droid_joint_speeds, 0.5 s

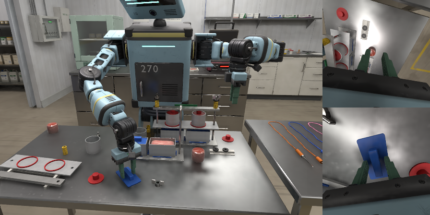R joints 83 12 -109 61 86 -63 12, 516 -94 21, 0 0 -100, 65 -76 0, 40. L joints 100 70 -83 120 94 -96 -40, 371 339 306, 0 -1 -100, 100 0 0, 29. Torso joints 511. Base. Camera 1234 103 587, -93 -7 -35, -8 100 0

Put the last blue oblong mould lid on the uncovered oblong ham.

[0.03, 0.01, -0.02, 0.03, 0.02, -0.01, 0.01, 1.00, 0.00, 0.00, 0.00, 0.00, 0.00, 0.00, 0.00, 0.74, 0.001, 0.000, 0.000, 0.000]
